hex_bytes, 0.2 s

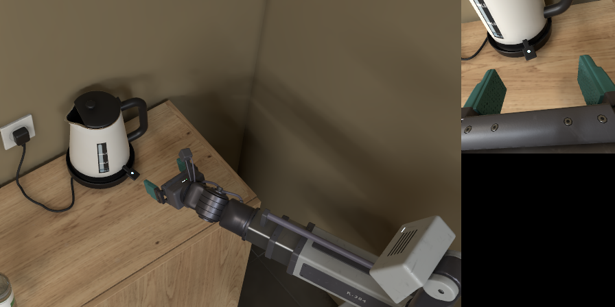R -20 1585 1083, -61 41 68, 74 0 67, 94. Camera 1695, 7 80 59, 100 -9 0

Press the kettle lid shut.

done
